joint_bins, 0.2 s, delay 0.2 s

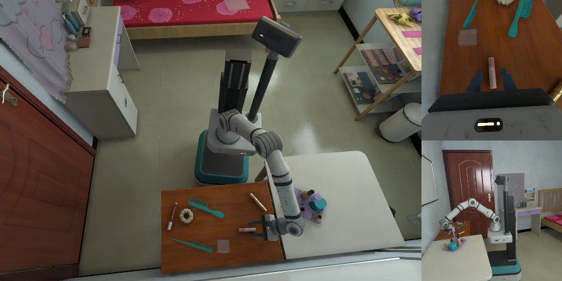R joints -29 44 80 -42 80 129, 635 144 41, 9 -71 -70, -99 -12 -1, 42. Torso joints 311. Base. Camera 739 -78 1194, -44 -2 -90, -9 100 2

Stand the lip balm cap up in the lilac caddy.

129 129 129 127 126 130 97 128 128 128 128
